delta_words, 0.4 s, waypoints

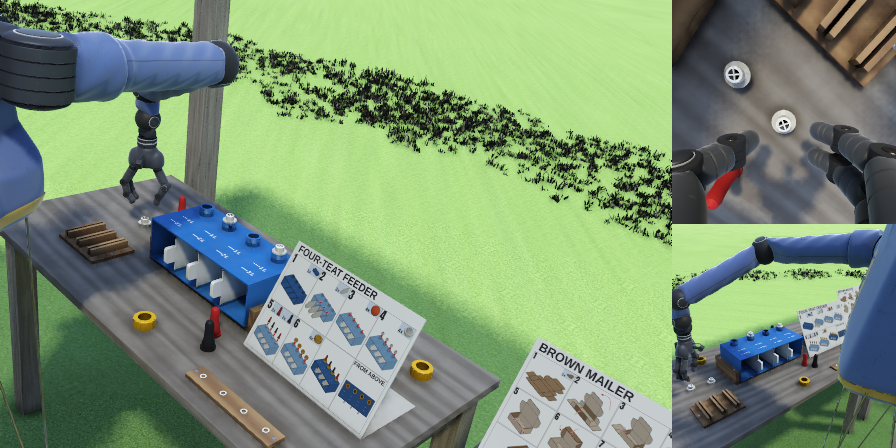R -473 991 2105, 0 100 -1, -99 0 13, 52, tips 0 -38 177, 15 36 178, -15 36 178. Base. Camera 1093, 6 43 90, 99 -14 0

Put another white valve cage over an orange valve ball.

R right 3 down 81 away 4 tipaway 1 open 1t500500499i500500500m500500500 B500500500
